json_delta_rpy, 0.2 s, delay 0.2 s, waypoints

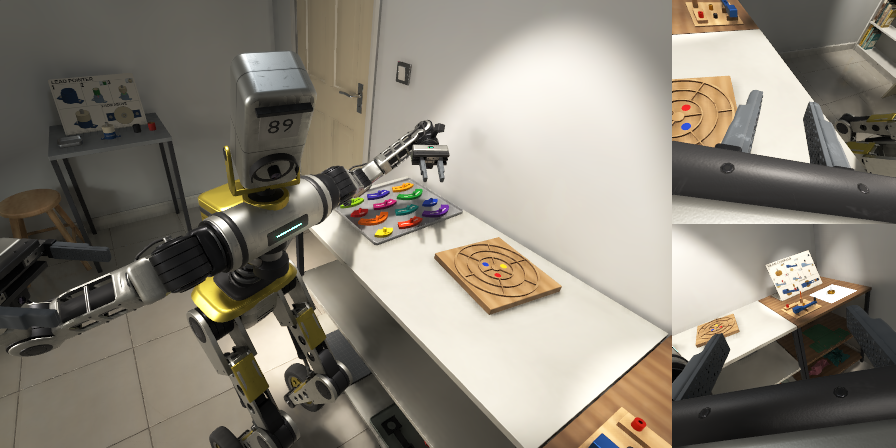R 162 -398 451, 73 68 -7, 68 -73 3, 110. L 176 532 275, 62 -70 -35, -76 -65 -2, 40. Base. Camera 639 -448 786, -55 63 -55, 74 67 3

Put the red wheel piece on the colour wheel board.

{"right": {"position": {"x": -0.1, "y": -0.1, "z": 0.0}}, "left": {"position": {"x": -78.5, "y": 46.2, "z": -65.2}, "rotation": {"roll": 6.3, "pitch": 6.5, "yaw": 26.2}}, "base": {"forward": -0.1, "left": -0.1, "turn_left": 0.0}}
